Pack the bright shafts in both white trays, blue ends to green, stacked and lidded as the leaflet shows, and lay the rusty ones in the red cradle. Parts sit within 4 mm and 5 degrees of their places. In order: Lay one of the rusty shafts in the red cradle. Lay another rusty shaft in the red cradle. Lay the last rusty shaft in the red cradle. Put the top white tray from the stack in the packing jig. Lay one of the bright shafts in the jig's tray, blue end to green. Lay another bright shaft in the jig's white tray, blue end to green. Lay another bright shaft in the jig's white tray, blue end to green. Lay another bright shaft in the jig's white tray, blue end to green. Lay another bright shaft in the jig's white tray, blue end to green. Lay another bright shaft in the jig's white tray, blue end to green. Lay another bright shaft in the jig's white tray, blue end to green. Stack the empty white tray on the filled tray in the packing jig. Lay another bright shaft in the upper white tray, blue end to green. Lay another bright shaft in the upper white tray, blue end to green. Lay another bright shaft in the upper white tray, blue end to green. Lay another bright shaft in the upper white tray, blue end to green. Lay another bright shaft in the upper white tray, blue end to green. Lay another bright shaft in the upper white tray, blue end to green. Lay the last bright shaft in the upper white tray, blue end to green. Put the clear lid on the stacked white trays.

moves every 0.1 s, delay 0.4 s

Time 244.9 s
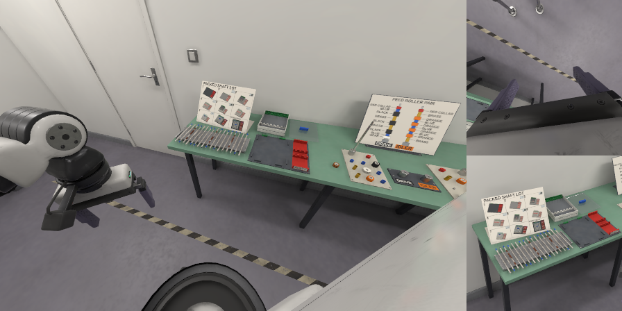C543 R434588294500600501408501460110e417545206 E476543

hold
B502500498
B509500492
B518501484
B528501476
B537501468
B545500461
B553500454
B559500449
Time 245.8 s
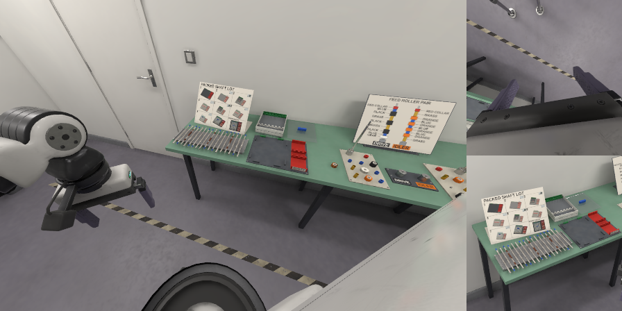C543 R434588294500600501408501460110e416545208 E476543

B564500444
B568499440
B571499437
B573499436
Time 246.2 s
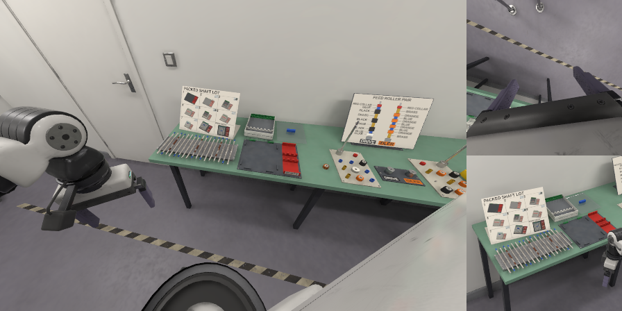C543 R434588294500600501408501460110e415545211 E476543

B574499435
B573499436
B571499437
B568499440
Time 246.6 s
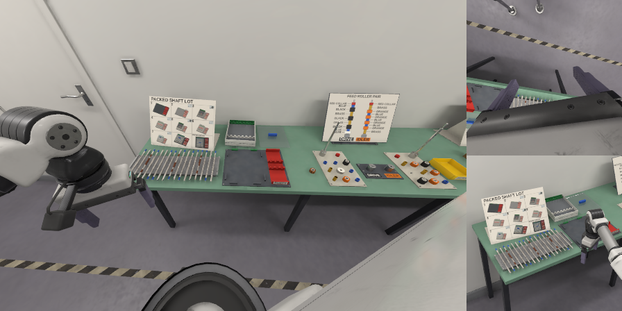C543 R434588294500600501408501460110e415545212 E476543

B564499444
B559499449
B552500454
B545501461
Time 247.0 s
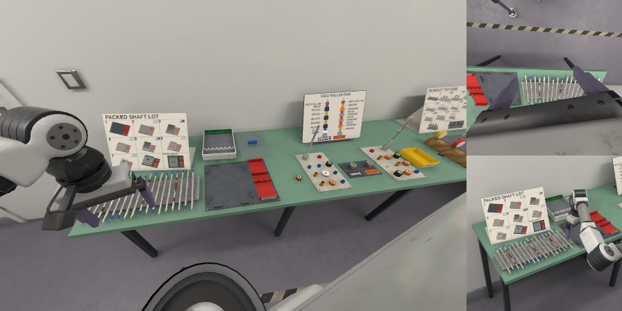C543 R434588294500600501408501460110e416545211 E476543

B536501468
B528500475
B519500483
B509500492
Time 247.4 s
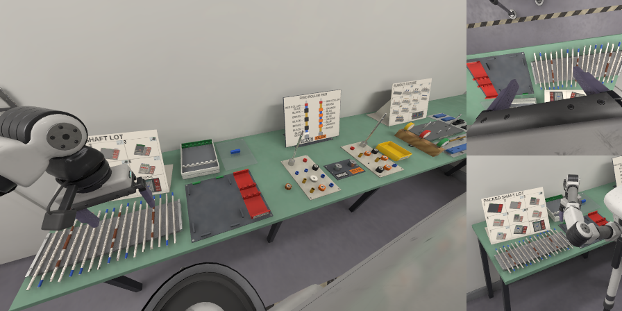C544 R434588293500600501408501460110e416545209 E476543

hold
hold
hold
hold
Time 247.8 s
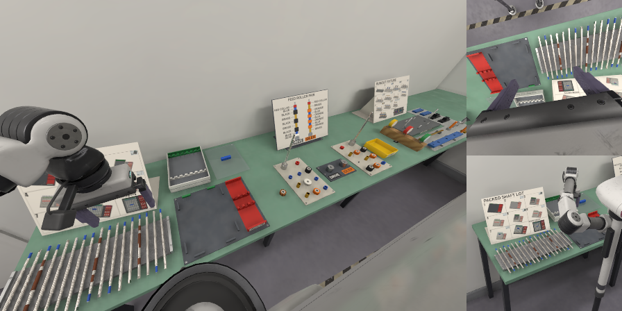C544 R434588293500600501408501460110e416545206 E476543

hold
hold
hold
E512502
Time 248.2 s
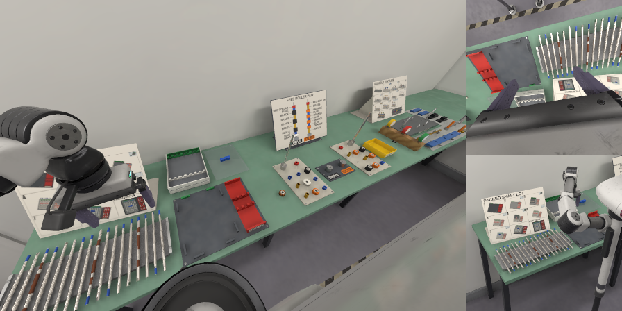C543 R434588294500600501408501460110e417545206 E476543

E538506
E573511
E603515
E620517
E616517
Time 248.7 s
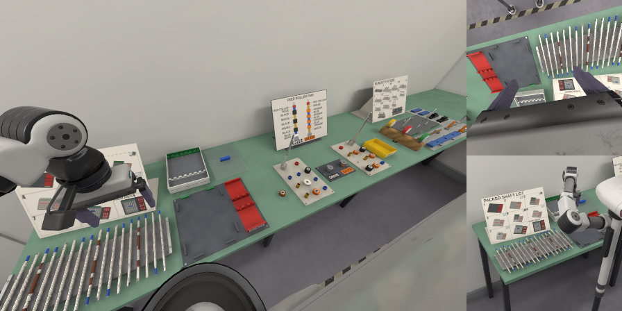C544 R435588295500600501407501462110e416545207 E477543

E594513
E559508
hold
hold
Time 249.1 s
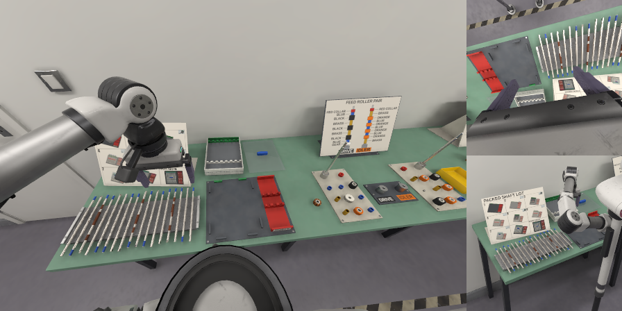C547 R467587315501600501400501502110e415543242 E501547

hold
hold
hold
hold
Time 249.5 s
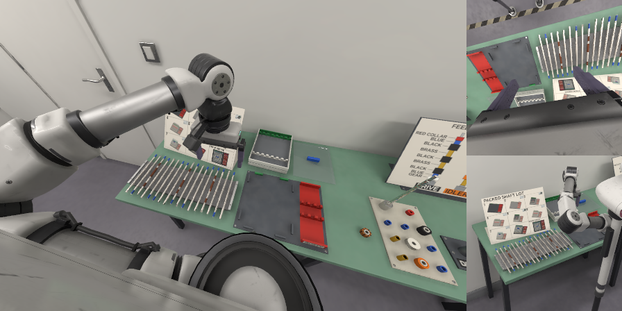C549 R491586321501600500404501528110e422542264 E516549

R497509503500500500460
R494520506500500500460
R491532510500500500460
R489540513
R488546515500500500460e494520503
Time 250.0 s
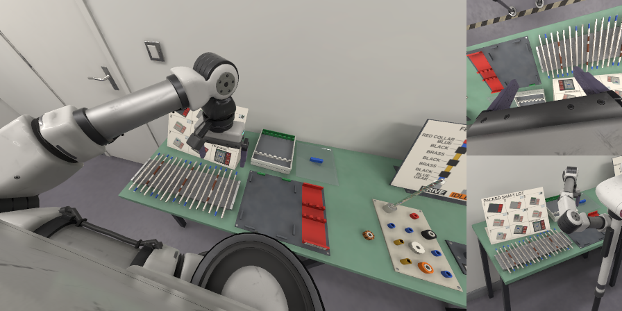C549 R491587322501600500404501528110e422543265 E516549

R487548515500500500460
R487548514501500500460
R488548514501500500460
R488549514501500500471
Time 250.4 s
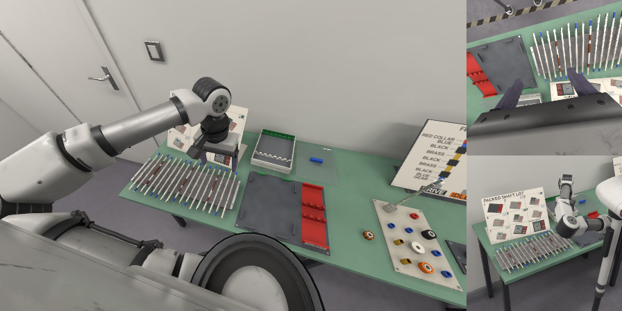C549 R487603326501600500404501528075e419551266 E516549

R488549514
R490547512
R491544510
R494536507
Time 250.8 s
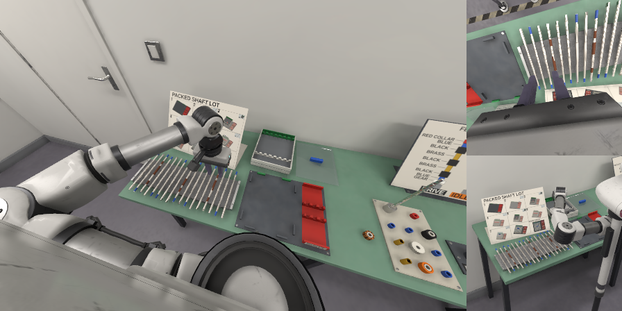C549 R482623332501600500404501528017e417561268 E516549

R497526504500500500500
R499513501
hold
R499500500
